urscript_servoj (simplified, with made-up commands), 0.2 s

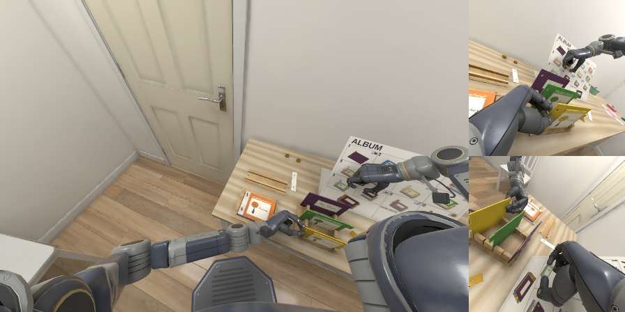R joints 101 79 -94 73 117 -82 -92, 324 -509 140, 0 0 -100, 49 87 0, 13, tips 17 27 107, 18 67 108, 6 43 74, -10 40 66, -21 39 60. L joints 15 23 -102 83 -12 -5 112, 224 -269 75, -45 -83 -34, -87 49 -4, 0, tips 15 -42 123, 25 -54 126, 6 -54 125, -10 -42 56, -22 -42 51. Torso joints 619. Base. Camera 109 -13 675, 63 -8 -77, -13 -99 0
right: servoj([1.7659, 1.3769, -1.6422, 1.2822, 2.0500, -1.4391, -1.6068])
right: rq_move(220)
right: set_thumb([0.017, 0.027, 0.107])
right: set_index([0.018, 0.067, 0.108])
right: set_middle([0.006, 0.043, 0.074])
right: set_ring([-0.010, 0.040, 0.066])
right: set_little([-0.021, 0.039, 0.060])
left: servoj([0.2640, 0.4011, -1.7731, 1.4568, -0.2168, -0.0815, 1.9514])
left: rq_move(255)
left: set_thumb([0.015, -0.042, 0.123])
left: set_index([0.025, -0.054, 0.126])
left: set_middle([0.006, -0.054, 0.125])
left: set_ring([-0.010, -0.042, 0.056])
left: set_little([-0.022, -0.042, 0.051])
set_torso([0.619])
set_base([0.000, 0.000, 0.0000])

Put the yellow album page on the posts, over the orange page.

right: servoj([1.7665, 1.3774, -1.6423, 1.2853, 2.0495, -1.4380, -1.6046])
right: set_index([0.018, 0.066, 0.108])
left: servoj([0.2502, 0.4854, -1.7905, 1.5860, -0.1505, -0.1996, 1.9697])
left: set_thumb([0.016, -0.053, 0.119])
left: set_index([0.022, -0.045, 0.123])
left: set_middle([0.005, -0.049, 0.122])
set_base([0.000, 0.000, 0.0001])
